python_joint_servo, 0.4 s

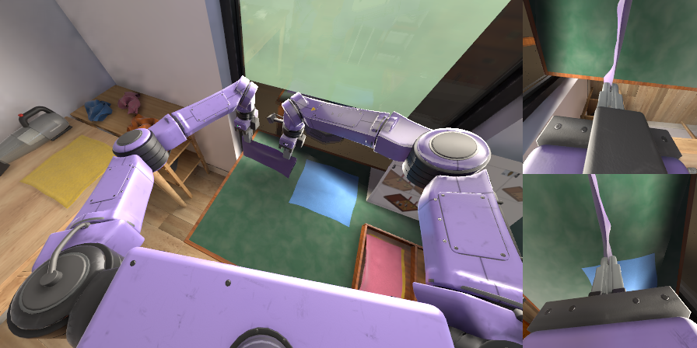R joints 99 11 69 71 79 89 -41, 558 -16 147, -1 0 -100, 95 -31 -1, 2. L joints 79 26 101 67 42 112 75, 614 154 148, 0 0 -100, -95 32 0, 2. Torso joints 767. Base. Head 10 58. Camera 118 12 688, 52 9 -85, 17 -99 0
right.servo_j([1.721, 0.190, 1.209, 1.245, 1.374, 1.561, -0.719])
right.gripper.move(0.002)
left.servo_j([1.370, 0.455, 1.768, 1.176, 0.725, 1.947, 1.315])
left.gripper.move(0.002)
torso.move(0.767)
base.move(0.000, 0.000, 0.000)
head.move(0.172, 1.011)

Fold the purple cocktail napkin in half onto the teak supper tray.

right.servo_j([1.756, 0.194, 1.218, 1.252, 1.385, 1.596, -0.735])
right.gripper.move(0.003)
left.servo_j([1.408, 0.457, 1.761, 1.180, 0.735, 1.985, 1.300])
left.gripper.move(0.003)
head.move(0.171, 1.011)
